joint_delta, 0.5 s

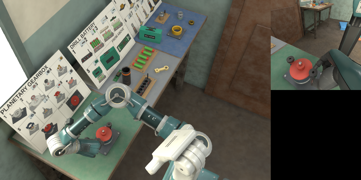R joints 103 9 -123 79 -60 111 61, 475 -97 86, 13 -56 -82, -98 -21 -1, 11, tips 12 29 124, 16 66 126, 6 45 62, -10 43 56, -22 42 51. Torso joints 668. Base. Camera 37 311 1265, 29 -51 -81, -88 -47 -2

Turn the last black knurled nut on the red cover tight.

R507504503504503508495511t502492501i499508499m500498508r500498506l501497505
